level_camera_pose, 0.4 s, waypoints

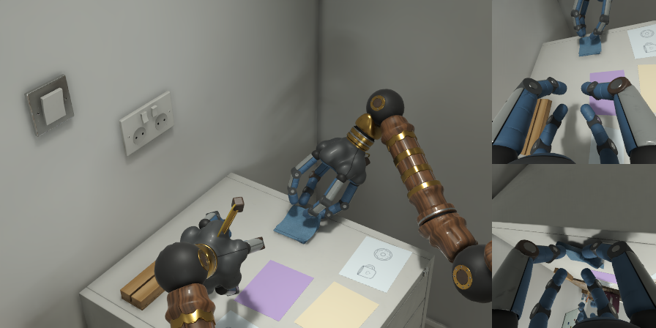R 93 974 1229, -62 75 -23, 9 -23 -97, 45, tips 0 -33 178, 33 0 178, 0 32 179, -32 0 179. L -75 884 983, 21 59 78, 95 -30 -3, 42, tips 0 31 179, 31 0 179, 0 -31 179, -31 0 179. Camera 1775, -3 57 82, 100 5 0
R523743557438575477509477403045t500500500i500500500m500500500r500500500 L481721496521559578595470497042t500500500i500500500m500500500r500500500

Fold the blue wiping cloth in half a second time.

R524742559438575476508476403045m500499500 L481721496520559578596471498042t500500499r499500500
